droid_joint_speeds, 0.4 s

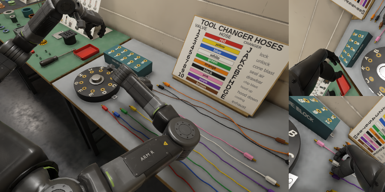R joints 81 26 -79 96 42 -89 80, 568 -86 14, 0 1 -100, 97 -23 0, 24, tips 15 27 124, 24 66 125, 6 66 125, -10 40 66, -21 39 60. L joints 89 27 -48 84 48 -96 5, 624 184 226, 16 30 -94, -89 46 0, 27, tips 15 -26 125, 24 -68 125, 6 -67 125, -10 -40 66, -21 -39 60. Torso joints 237. Base. Camera 53 -390 645, 60 33 -73, 49 -87 0

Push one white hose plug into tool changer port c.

[0.00, 0.00, 0.00, -0.01, 0.00, 0.01, -0.01, 0.81, -0.001, 0.013, -0.001, 0.000, -0.010, 0.000, 0.000, -0.013, 0.000, 0.000, 0.000, 0.000, 0.000, 0.000, 0.000, 0.00, 0.00, 0.00, -0.01, 0.00, 0.00, 0.00, 0.73, 0.000, 0.000, 0.000, 0.000, 0.000, 0.000, 0.000, 0.000, 0.000, 0.000, 0.000, 0.000, 0.000, 0.000, 0.000, 0.000, 0.000, 0.000, 0.000]
